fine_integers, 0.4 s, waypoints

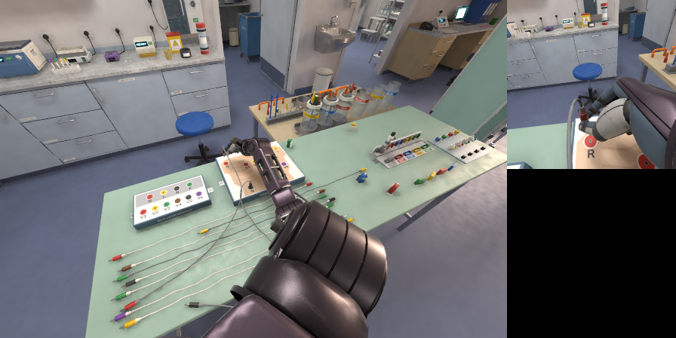R 513 -486 949, 60 42 -69, 57 -82 0, 1, tips 13 29 104, 13 47 106, 6 37 52, -8 36 47, -18 35 42. Base. Head -56 48. Camera 94 -69 1482, 37 -56 -74, -83 -55 0
51318,-48625,94935,-25620,-7992,-11058,65,1332,2903,10427,1338,4717,10555,571,3739,5246,-850,3637,4729,-1841,3490,4243,0,0,0,-9856,8305

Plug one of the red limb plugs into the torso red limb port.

51297,-48531,93644,-25583,-7949,-11141,0,1533,4018,10134,1435,3822,10257,562,3740,5325,-850,3637,4629,-1817,3492,4231,-18,-6,-1,-9850,8305
